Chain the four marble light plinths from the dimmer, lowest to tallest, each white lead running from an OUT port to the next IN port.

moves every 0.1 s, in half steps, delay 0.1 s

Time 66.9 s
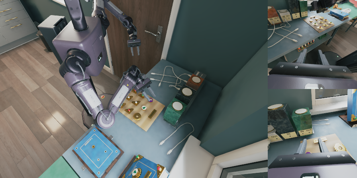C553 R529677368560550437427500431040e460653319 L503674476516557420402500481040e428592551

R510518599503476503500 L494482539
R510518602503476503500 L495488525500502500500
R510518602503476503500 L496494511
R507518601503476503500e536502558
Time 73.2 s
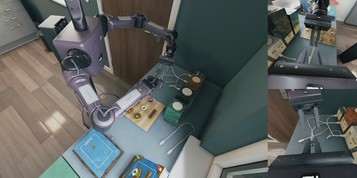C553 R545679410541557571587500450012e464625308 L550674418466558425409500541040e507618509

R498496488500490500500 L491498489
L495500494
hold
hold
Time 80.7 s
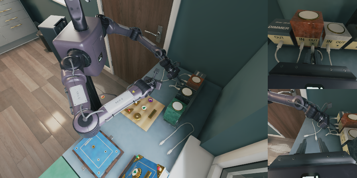C553 R536664398534557574591500458041e452618300 L593696414564557448437500423011e499644507

L509496489
L511492488
L515492484
L517490483
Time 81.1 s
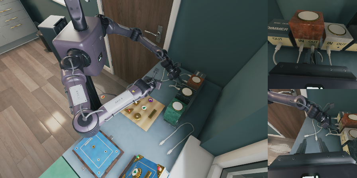C553 R536664398534557574591500458041e452618300 L595696413563558449437500422011e500644505

L519490482
L519490482
L514492486
L503496495
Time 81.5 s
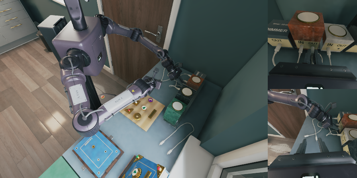C553 R536664398534558574591500458041e453618300 L596695412563559449437500422012e501644503

L495498504
L494498502
L494498502
hold
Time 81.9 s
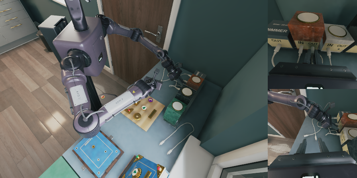C553 R537665397534557574591500458041e452618300 L596696412564557448437500422011e501644504

hold
L497500500
L499502498
hold
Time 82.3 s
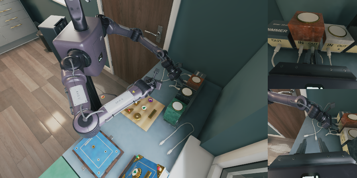C553 R536664398534557574591500458041e452618300 L596696412564557448437500422011e501644504

hold
L500500497
L503496495
L508494491
L511494485
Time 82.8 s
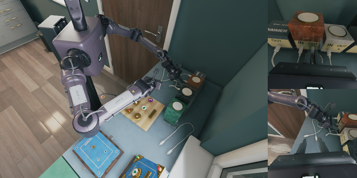C553 R536664398534557574591500458041e452618300 L596696412564557448437500422011e501644503

L514492483
L516492481
hold
L513492484
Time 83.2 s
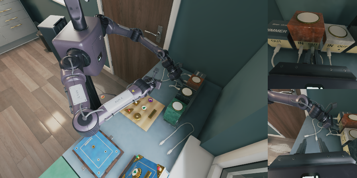C553 R536664398534558574591500458041e453618300 L597696411563559449437500422012e502644502

L505494493
L498498501
L497498503
hold
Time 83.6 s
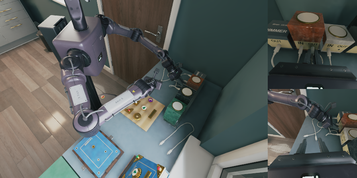C553 R537665398534558574591500458041e452618300 L597696411563558448437500422012e501644503

hold
hold
L497498500499500498515
L497498500
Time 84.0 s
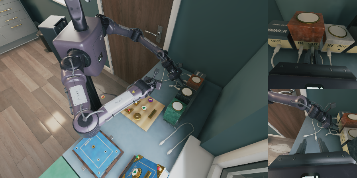C553 R536664397534557574591500458041e452618300 L597696411563557448437500422012e501644503

L497498500500500500500
hold
hold
hold
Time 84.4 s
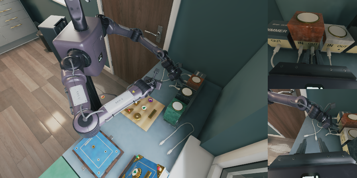C553 R536664398534557574591500458041e452618300 L596696411564557448437500422026e501644503

L497496503
L495490504
L492482506
L488472510500502500500
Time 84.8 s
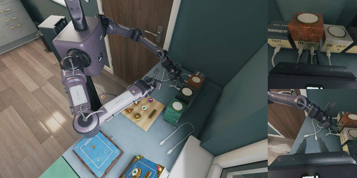C553 R536664398534557574591500458041e452618300 L596694411564557448437500422027e501644504

L480466514500504500500
L472466513500510500500
L468470512500516500513
L465478509500524500500
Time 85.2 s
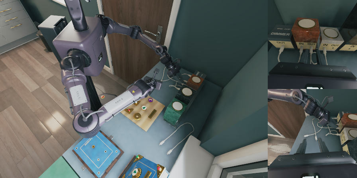C553 R536664398534557574591500458041e452618300 L591688414561557445433500426027e500642510

L461490504500532500500
L460500502500536500500
L459504504500538500500
L457504502500540500500
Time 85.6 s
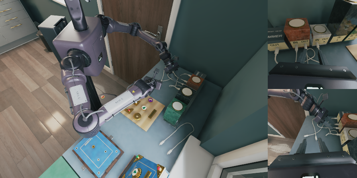C553 R536664398534557574591500458041e452618300 L583686415546557432417500444040e498639515

L456504503500540500500
L456504503500538500500
L459504504500538500500
L457506505500538500500
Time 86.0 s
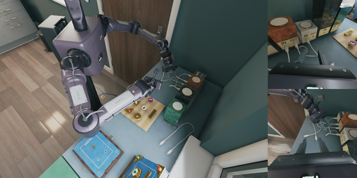C553 R536664398534557574591500458041e452618300 L574688416524557421404500471040e498636517

L457504505500538500500
L457504505501538502500
L457502505500538500500
L456504506500538500500
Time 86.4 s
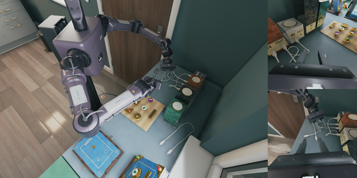C553 R536664398534557574591500458041e452618300 L565689417500557418400500500040e501632515

L457506508500538500500
L458506507500536500500
L463510505501532502500
L471512506501526502500
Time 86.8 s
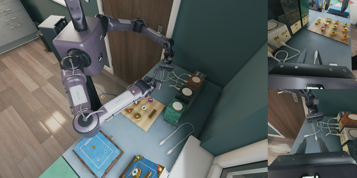C553 R536664398534557574591500458041e452618300 L556691418477557421404500528040e505627509

L478512505500518500500
L485510504502510499500
L491508502
L496504501500502500500
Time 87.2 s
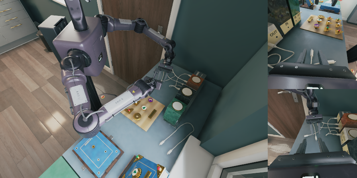C553 R536664398534557574591500458041e452618300 L552693419468558425408500539040e508625504

hold
hold
hold
L497502497500500500495
L496508495500500500487
